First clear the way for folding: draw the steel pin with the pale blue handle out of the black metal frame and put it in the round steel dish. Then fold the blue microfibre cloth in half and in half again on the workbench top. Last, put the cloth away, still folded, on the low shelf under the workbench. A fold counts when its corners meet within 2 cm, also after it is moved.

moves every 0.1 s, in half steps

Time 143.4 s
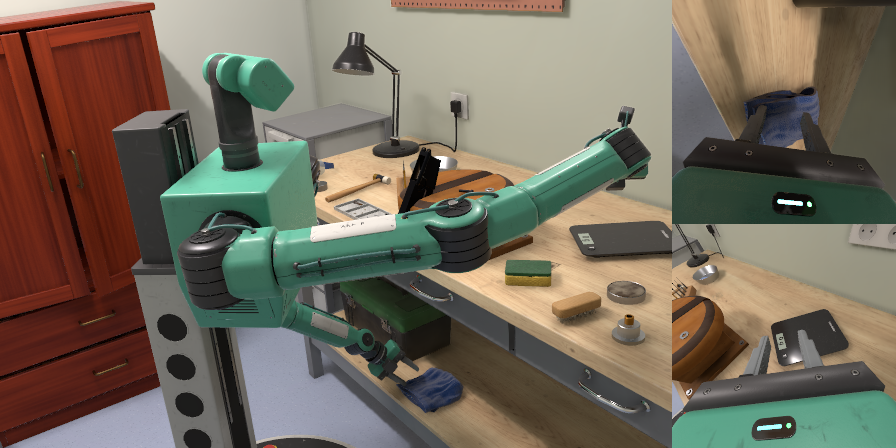C522 R630629590522550584597500475040e536613501 L525813694567573515571432515049e425711657

L494508501
L494506501
L496504499
L497504501
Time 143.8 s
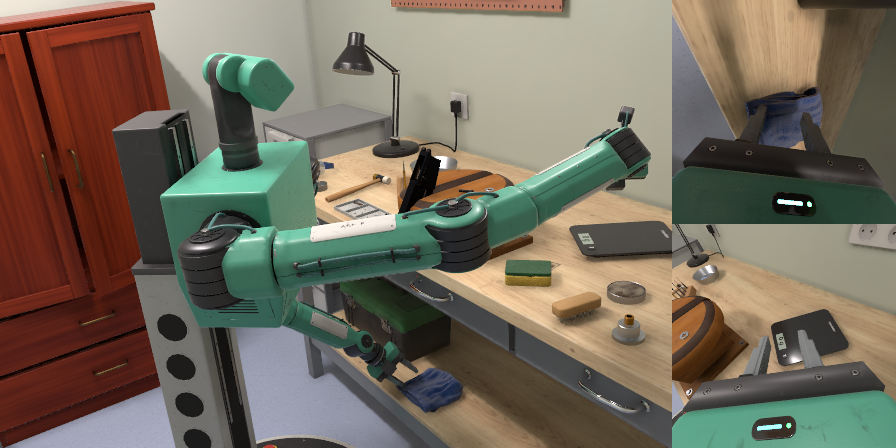C522 R630629590522550584597500475040e536613501 L525814694567573515571432515049e425710660

hold
L497502501
hold
hold
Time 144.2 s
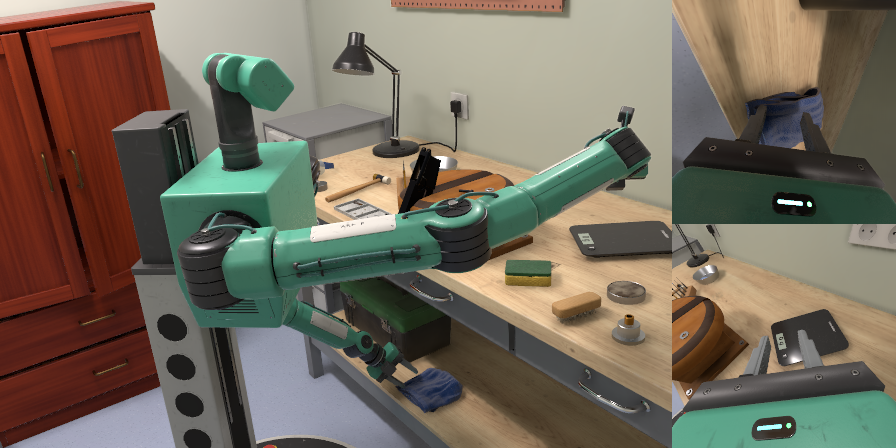C522 R630629590522550584597500475040e536613501 L524815694567573515571432515049e426710662

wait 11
L498498499
L498496499
L498494499
L498490499
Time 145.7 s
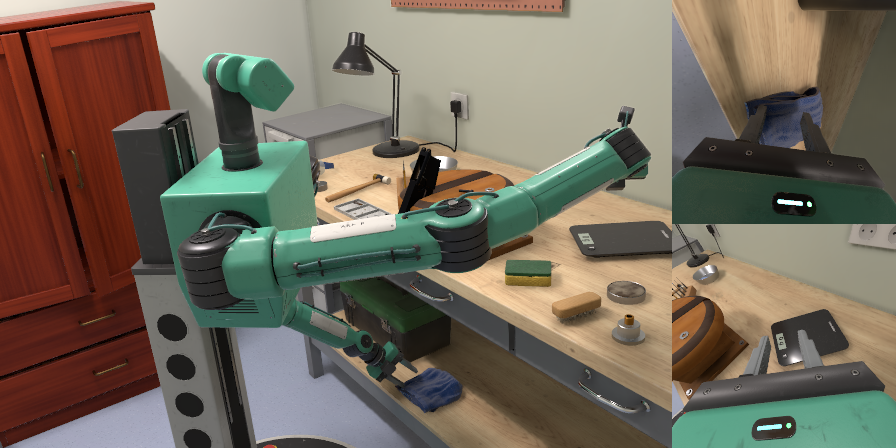C522 R630629590522550584597500475040e536613502 L524814694567573515571432515049e425710661

L498488499
L498484499
L498480496
L497478498
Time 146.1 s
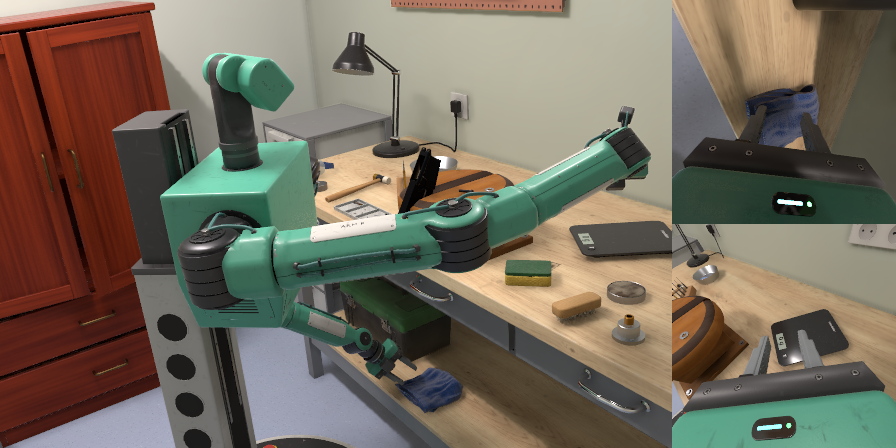C522 R630629590522550584597500475040e536613501 L524811693567573515572432515050e423711657

L498480499
L498486499
L498490499
hold
